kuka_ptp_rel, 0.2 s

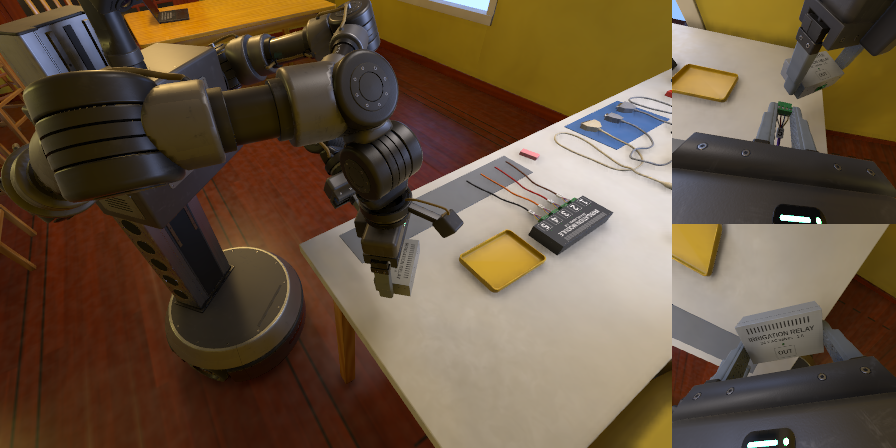R joints 121 14 -118 72 -73 29 -33, 644 -173 128, 14 5 -99, 2 -100 -5, 90. L joints 107 10 -102 107 -42 -41 -43, 607 -88 125, 72 -52 -46, -62 -79 -7, 19. Torso joints 544. Camera 680 -495 556, -26 64 -72, 94 33 -5

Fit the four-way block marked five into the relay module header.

R: PTP_REL {A1 2.12, A2 0.36, A3 -1.36, A4 3.63, A5 1.79, A6 -0.55, A7 11.14}
R: GRIP(79.9)
L: PTP_REL {A1 1.77, A2 -2.14, A3 -0.19, A4 3.69, A5 -3.94, A6 -3.83, A7 6.90}
L: GRIP(0.0)
